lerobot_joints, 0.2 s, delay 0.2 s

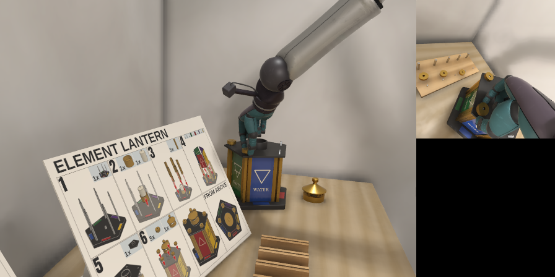R joints 15 27 7 107 -60 38 100, 533 -164 963, 0 0 -100, 45 -89 0, 15, tips 14 26 124, 15 67 125, 6 44 72, -10 41 63, -22 40 56. Torso joints 684. Base. Camera 432 821 1255, 20 -94 -26, -98 -21 3
{"j1.pos": 15.4, "j2.pos": 27.1, "j3.pos": 7.0, "j4.pos": 106.6, "j5.pos": -59.8, "j6.pos": 38.0, "j7.pos": 99.5, "grip.pos": 16, "thumb_x.pos": 14.3, "thumb_y.pos": 25.6, "thumb_z.pos": 124.0, "index_x.pos": 15.0, "index_y.pos": 67.3, "index_z.pos": 124.7, "middle_x.pos": 6.5, "middle_y.pos": 44.0, "middle_z.pos": 71.9, "ring_x.pos": -9.5, "ring_y.pos": 40.8, "ring_z.pos": 63.0, "little_x.pos": -21.9, "little_y.pos": 40.2, "little_z.pos": 55.9, "t1.pos": 683.9, "forward.pos": 0.0, "left.pos": 0.0, "turn_left.pos": 0.0}

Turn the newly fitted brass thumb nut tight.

{"j1.pos": 15.8, "j2.pos": 27.1, "j3.pos": 7.4, "j4.pos": 106.2, "j5.pos": -58.8, "j6.pos": 38.2, "j7.pos": 98.4, "grip.pos": 19, "thumb_x.pos": 15.0, "thumb_y.pos": 23.8, "thumb_z.pos": 124.7, "index_x.pos": 15.0, "index_y.pos": 70.3, "index_z.pos": 125.7, "middle_x.pos": 6.4, "middle_y.pos": 43.5, "middle_z.pos": 73.9, "ring_x.pos": -9.6, "ring_y.pos": 40.0, "ring_z.pos": 65.4, "little_x.pos": -21.5, "little_y.pos": 39.7, "little_z.pos": 59.1, "t1.pos": 683.8, "forward.pos": 0.0, "left.pos": -0.1, "turn_left.pos": 0.0}
